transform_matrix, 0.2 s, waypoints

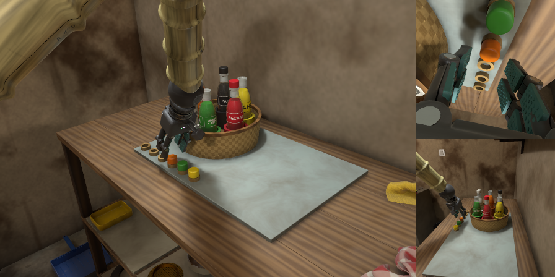R 735 31 81, 10 49 -87, -98 19 -1, 48. Camera 141 -732 581, 62 64 -45, 69 -72 -6
matrix: -0.162 -0.982 0.099 0.735 -0.853 0.190 0.486 0.031 -0.496 -0.006 -0.868 0.081; gripper: 0.048

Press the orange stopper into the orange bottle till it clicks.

matrix: -0.161 -0.982 0.099 0.735 -0.854 0.189 0.485 0.037 -0.495 -0.006 -0.869 0.067
